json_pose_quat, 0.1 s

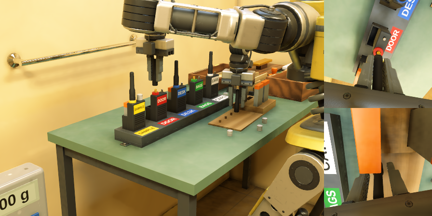R 317 -115 838, 0 0 -100, -94 -33 0, 32. L 425 206 977, 0 0 -100, -98 -20 0, 17. Base. Camera -425 1123 1276, 63 -71 -31, -75 -67 0
{"right": {"position": [0.317, -0.115, 0.838], "rotation": [0.001, 0.815, -0.579, -0.001], "gripper": 0.032}, "left": {"position": [0.425, 0.206, 0.977], "rotation": [0.000, 0.775, -0.631, -0.001], "gripper": 0.017}, "base": [0.000, 0.000, 0.000]}

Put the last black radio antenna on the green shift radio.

{"right": {"position": [0.317, -0.115, 0.837], "rotation": [0.000, 0.815, -0.579, -0.001], "gripper": 0.000}, "left": {"gripper": 0.000}}
